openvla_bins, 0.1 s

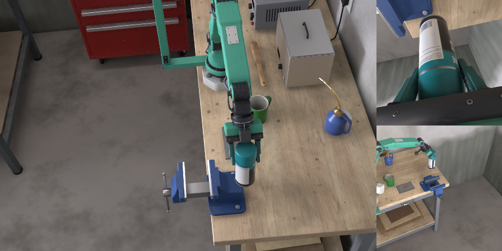R 177 104 1519, 11 92 37, 99 -11 -1, 65. Camera 1564, -7 -60 -80

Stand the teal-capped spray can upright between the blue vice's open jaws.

105 126 132 129 134 135 117
